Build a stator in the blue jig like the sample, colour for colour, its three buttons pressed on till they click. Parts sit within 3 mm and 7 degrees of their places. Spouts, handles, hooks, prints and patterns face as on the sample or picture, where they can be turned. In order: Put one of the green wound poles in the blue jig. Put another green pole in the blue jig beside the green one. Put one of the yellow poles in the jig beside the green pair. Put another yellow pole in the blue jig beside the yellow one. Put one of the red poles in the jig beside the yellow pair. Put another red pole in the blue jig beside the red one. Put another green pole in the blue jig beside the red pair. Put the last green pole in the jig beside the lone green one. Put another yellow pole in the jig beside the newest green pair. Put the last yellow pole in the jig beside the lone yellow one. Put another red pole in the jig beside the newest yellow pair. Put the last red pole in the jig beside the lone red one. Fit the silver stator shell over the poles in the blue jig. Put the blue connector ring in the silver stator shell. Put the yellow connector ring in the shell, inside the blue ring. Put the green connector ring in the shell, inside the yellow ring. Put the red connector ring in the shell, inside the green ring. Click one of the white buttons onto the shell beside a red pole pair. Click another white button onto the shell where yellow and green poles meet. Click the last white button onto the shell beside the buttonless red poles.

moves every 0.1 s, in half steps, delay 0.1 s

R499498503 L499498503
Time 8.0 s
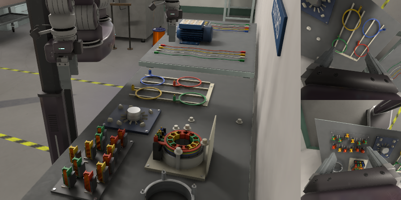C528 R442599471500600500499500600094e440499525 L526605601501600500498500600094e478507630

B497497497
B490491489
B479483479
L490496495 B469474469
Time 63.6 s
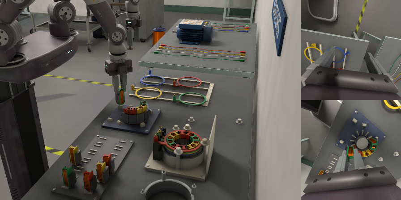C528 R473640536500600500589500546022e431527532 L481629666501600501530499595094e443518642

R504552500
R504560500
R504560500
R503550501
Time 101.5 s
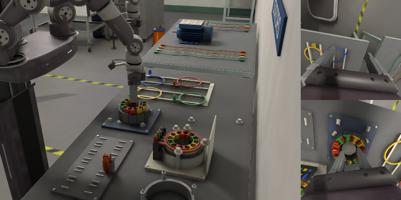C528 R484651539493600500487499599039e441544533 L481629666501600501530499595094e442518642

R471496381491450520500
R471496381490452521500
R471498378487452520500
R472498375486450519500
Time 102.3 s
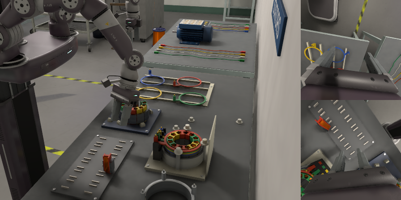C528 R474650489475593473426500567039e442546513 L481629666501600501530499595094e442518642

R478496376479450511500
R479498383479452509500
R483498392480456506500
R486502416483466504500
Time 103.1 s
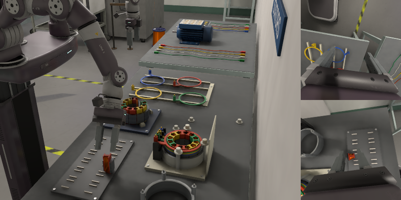C528 R467651451488582444402500521039e437548499 L481629666501600501530499595094e443518642

R497498499
hold
R499506498
R500518500
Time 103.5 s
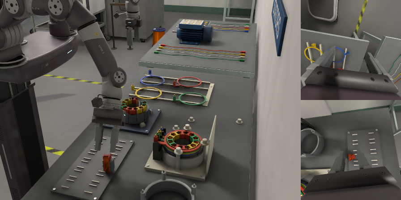C528 R467651451489582444402500520039e437548499 L481629666501600501530499595094e443518642

R498526501
R498528501
R498520501
hold
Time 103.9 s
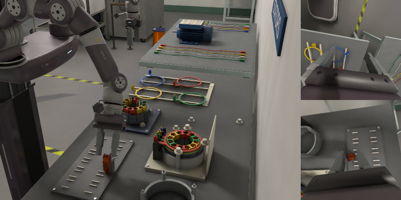C528 R468656451488582444402500521039e438552499 L481629666501600501530499595094e443518642

R497500499
hold
hold
R499498498498500501475
hold
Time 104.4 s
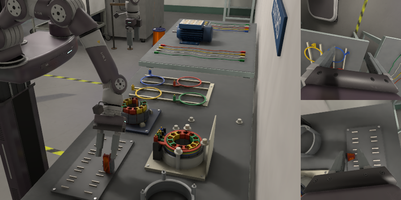C528 R468657451488582443402500520039e438553499 L481629666501600501530499595094e442518642

hold
hold
R500492507500496500500
R503478519500492500500
R513462549502482499500e499458532 Le499500498
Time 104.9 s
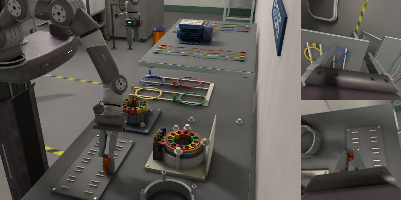C528 R468657451488581443402500520022e439553499 L481629666501600501530499595094e443519642

R521454589502470499500
R529454615500460500500
R532458624500456500500
R534460626500456500500
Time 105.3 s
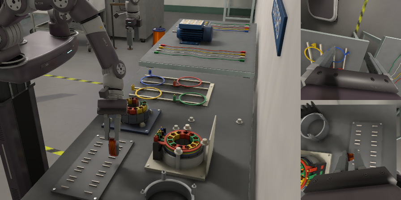C528 R472648467500581442400500500022e437543510 L481629666501600501530499595094e442519642

R534460626500456500500
R534460626500454500500
R532460627502454499500
R533464629502454499500
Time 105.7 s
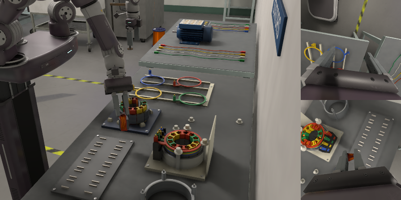C528 R480640494519581444405500468022e433535526 L481629666500600501530499595094e442519642

R534470630502454499500
R535478632500452500500
R533488633500452500500
R531496630502454499500
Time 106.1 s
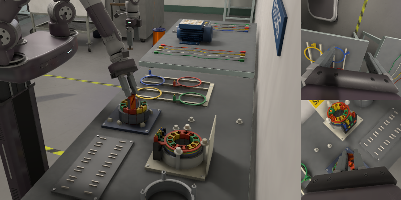C528 R487634521536581454421500439022e429531539 L481629666501600501530499595094e442519642

R529500622502458499500
R522504597502466499500
R514512562502476499500
R506512532
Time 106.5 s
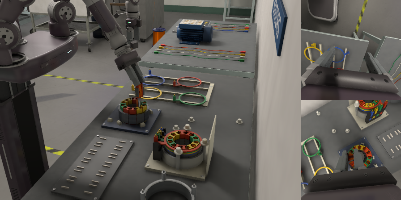C528 R494635545547581466441500419022e428533549 L481629666501600501530499595094e442519642

R502504511500496500500
R498498501
hold
hold
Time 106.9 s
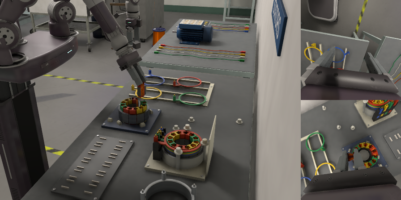C528 R495637550549581468446500416022e429534551 L481629666501600501530499595094e442519642

R496510498502500499500 Le494506499
R495526496
R494542494
R497550495
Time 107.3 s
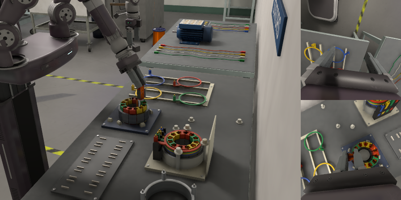C528 R495641549549581469446501416022e429537551 L481629666501600501530499595094e442519641

R494552494
R494546494
R492534495
R492524495
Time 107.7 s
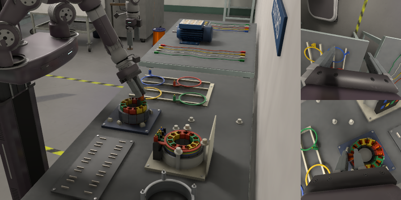C528 R494652548549581469446501416022e432545552 L481629666501600501530499595094e442519641

R495518496
R495514496
R496506498
hold
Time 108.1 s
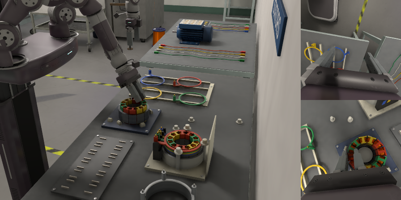C528 R494655548550581469446501416022e433549552 L481629666501600501530499595094e442519641

hold
R497502499501500502517
hold
R498502497
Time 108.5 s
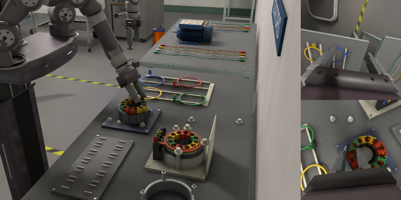C528 R494656548549581469446501416039e433549552 L481629666501600501530499595094e442519641

hold
R497490499
R497476499
R497460499
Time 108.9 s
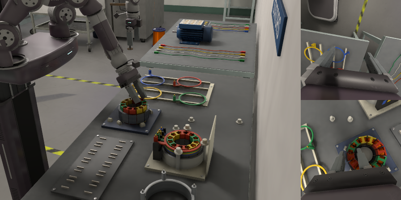C528 R494655548549581469446501416039e434549552 L481629666501600501530499595094e442519641

R497446499499500498500
R497446499
R497458499
R498476497500500500500
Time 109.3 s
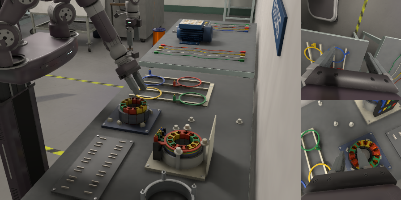C528 R494645548550581469446501416039e431541551 L481629666501600501530499595094e442519641

hold
hold
hold
B502498500
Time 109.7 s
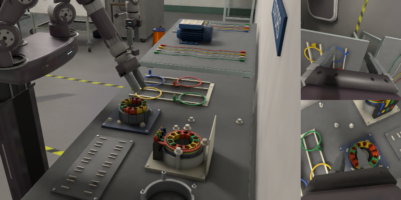C528 R494643548550581469446501416039e430539551 L481629666501600501530499595094e442519641

B508492500
B517484500
B526476501
B533468501
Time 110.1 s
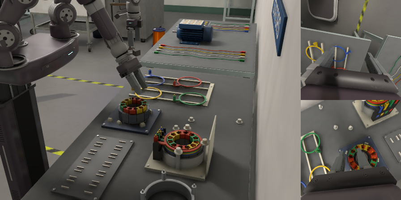C528 R496642543550581468446500416039e432539547 L483629661501600500530500595094e444519637

R503502493 B540462501
B545458501
B548455501
B548454501
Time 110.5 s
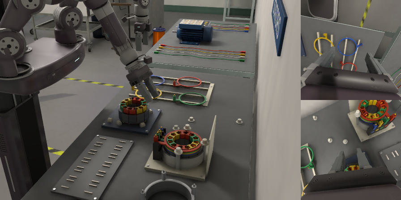C528 R508643522550581469446501416039e443539528 L495629640501600501530499595094e454519618

B548454501
B546457501
B542460501
B536466501
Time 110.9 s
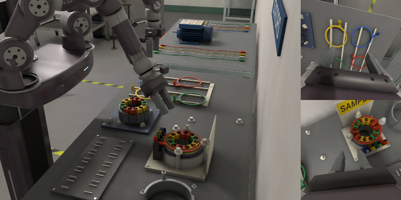C528 R522643499550581469447501415039e456539504 L508629617500600501530499596094e468519595

B529472501
B521480501
B511489501
hold
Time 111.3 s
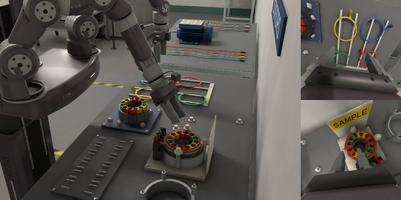C528 R529643485550581470447501415039e464539489 L515629603500600501529499596094e476519579

hold
hold
hold
hold
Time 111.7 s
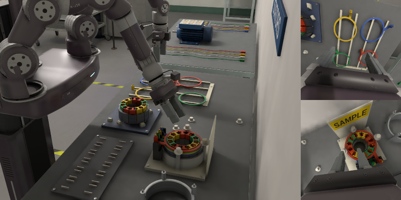C528 R529643486550581469447501415039e465539488 L515629604501600500529499596094e476519579

hold
hold
hold
R495498484501510502492
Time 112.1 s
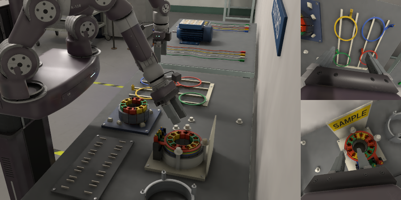C528 R529643486550581469447501415039e465539488 L515629603501600501529499596094e476519578

R492500465503524505500
R488504437508544509500
R485504417511560510500
R482506405512568511500
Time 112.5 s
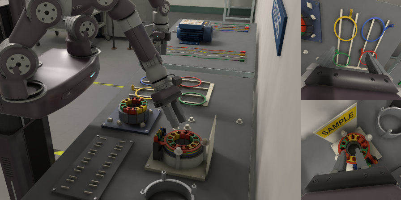C528 R528644476539584463429501429031e468539485 L515629604501600501529499596094e476519578

R482504405514572510500
R482504405517572508500
R481506408518572505500
R482508409517572504500
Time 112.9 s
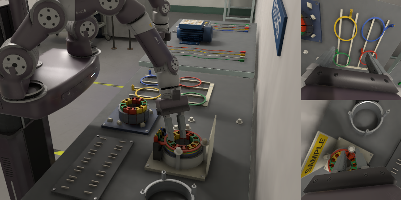C528 R524645457512591460404501473031e473539475 L515629604501600501529499596094e476519578

R485508410517572501500
R485508410518572498500
R486508412517572496500
R488508410516572495500
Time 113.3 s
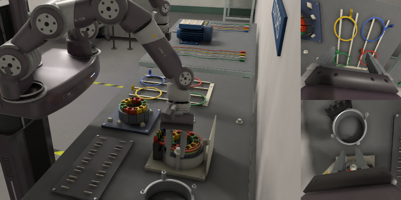C528 R521647438493596472403501526031e477542460 L515629604501600501529499596094e476519578

R490508411516572492500
R490508411515572490500
R490508411513570487500
R492508410512570485500
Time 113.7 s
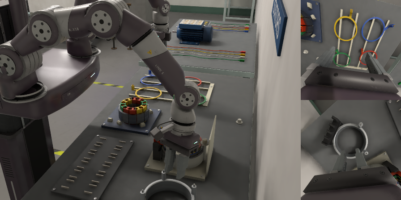C528 R519649420488599488429500571031e477546443 L515629604501600501529499596094e476519579

R493510412509570485500
R495510418506566484500
R496510427503556486500
R496514450502538492500
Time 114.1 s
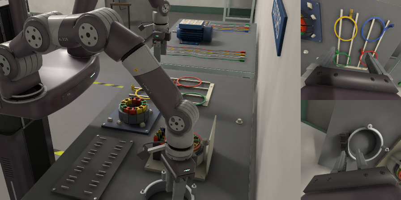C528 R518652402497600499471500596031e474550429 L515629603501600501529499596094e476519579

R498514471501522494500
R498510489
R498502497499502498500
hold
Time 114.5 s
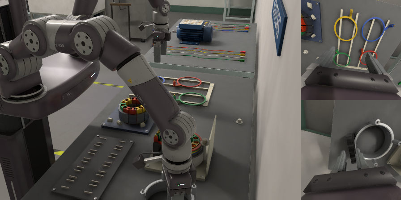C528 R518654396500600500485500599031e472553424 L515629603501600501529499596094e476519579

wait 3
R498498501
hold
R498498501
hold
hold
R501516502
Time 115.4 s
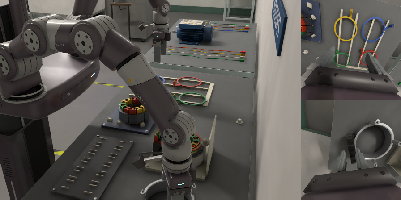C528 R518654397500600500485500599031e473553424 L515629603501600501529499596094e476519579

R502532503499502498500
R500538504
R501532502
R498518501
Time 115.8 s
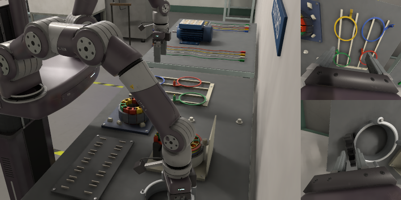C528 R519660397500600500486501599031e474557424 L515629603501600501529499596094e476519579

R497504499
L497498499
hold
R497500499500500500470
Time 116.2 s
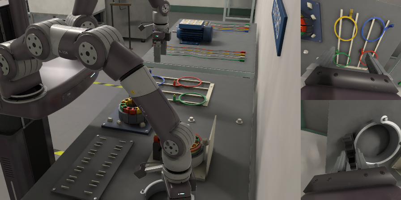C528 R519662397500600499486501599031e474559424 L515629603501600501529499596094e476519578

hold
hold
R498498501
R498494501
R498478501
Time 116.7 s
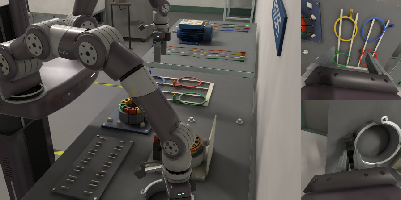C528 R519662397500600499486501599020e474559424 L515629603501600501529499596094e476519578

R499454498
R500414500502500499500
R498386501
R498366501
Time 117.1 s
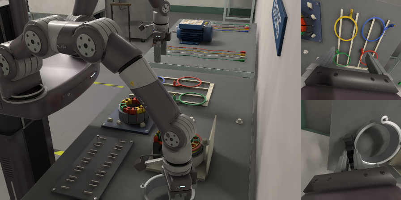C528 R519654397500600499486501599020e473552425 L515629603500600501529499596094e476519578

R497366507500504500500
R496382534500522500500
R493406564502540499500
R490444592503556501500
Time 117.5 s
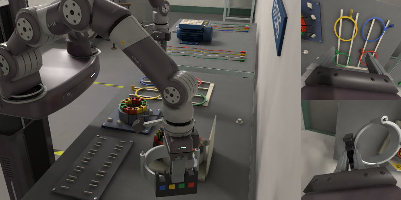C528 R518629400501600499492502600020e466536430 L515629603501600501529499596094e476519578

R489472609503566501500
R488490617503570501500
R488492617503570501500
R486494619506570501500
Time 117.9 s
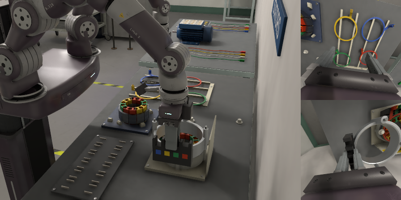C528 R517622421501600498537502593020e463526442 L515629603500600501529499596094e476519578

R487494616504570500500
R487494616504570500500
R488492617504570500500
R488492617504570500500
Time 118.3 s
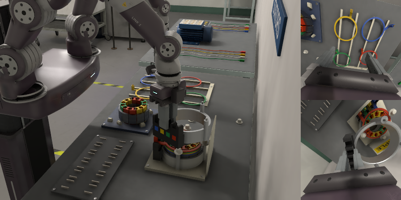C528 R515622445500600498578501563020e461522454 L515629603500600501529499596094e476519578

R489494616502570499500
R488496615502570499500
R487494613503570498500
R489494605503564498500
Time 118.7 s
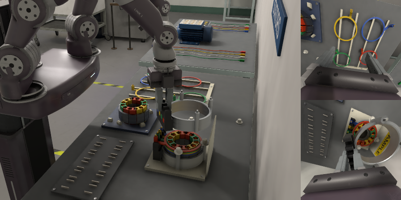C528 R513621469499600498599501516020e460520466 L515629604500600501529499596094e476519578

R490494592503556498500
R493494566502540496500
R495494541502524496500
R496494519502512499500
